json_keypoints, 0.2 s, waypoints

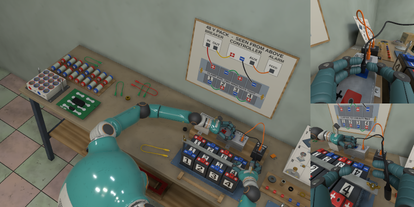R 656 -172 199, 54 76 -36, 83 -56 7, 42, tips 0 -30 129, 12 29 130, -12 29 131. L 753 28 145, 73 -65 -21, -67 -74 -1, 8, tips 0 16 130, 12 -9 131, -12 -9 132. Base. Camera -237 -764 1603, 35 59 -73, 89 -46 5
{"right": {"points": [590.9, -263.0, 242.4, 630.6, -154.7, 197.2, 681.9, -189.4, 201.6], "thumb": [0.0, -30.4, 129.4], "index": [11.5, 28.6, 130.5], "middle": [-11.5, 29.0, 130.8]}, "left": {"points": [665.8, 106.7, 170.5, 743.7, 17.9, 145.2, 762.7, 38.9, 145.5], "thumb": [0.0, 16.3, 130.3], "index": [11.5, -8.8, 130.9], "middle": [-11.5, -9.4, 132.1]}, "base": [0.0, 0.0, 0.000]}

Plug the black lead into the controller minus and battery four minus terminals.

{"right": {"points": [591.3, -262.4, 242.7, 631.0, -154.1, 197.5, 682.3, -188.9, 201.9], "thumb": [0.0, -30.3, 129.4], "index": [11.5, 28.7, 130.5], "middle": [-11.5, 29.1, 130.8]}, "left": {"points": [665.9, 105.9, 171.1, 744.8, 18.4, 145.0, 761.4, 36.8, 145.2], "thumb": [0.0, 12.1, 127.6], "index": [11.5, -3.3, 128.9], "middle": [-11.5, -5.4, 128.8]}, "base": [-0.2, 0.5, 0.000]}
